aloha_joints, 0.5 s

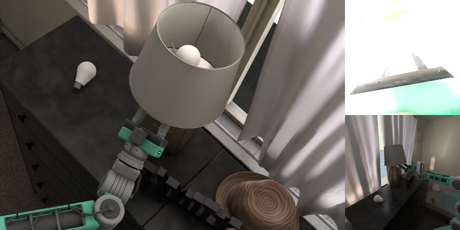R joints 75 4 9 94 -55 -40 150, 429 -495 298, 76 -42 49, 57 79 -21, 56. Torso joints 516. Camera -161 -346 1271, 48 -15 -87, -2 -99 16
[1.305, 0.072, 0.151, 1.645, -0.957, -0.699, 2.621, 0.51, 0.516]

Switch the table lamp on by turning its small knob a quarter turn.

[1.417, 0.193, 0.183, 1.472, -1.205, -0.610, 2.126, 0.24, 0.516]
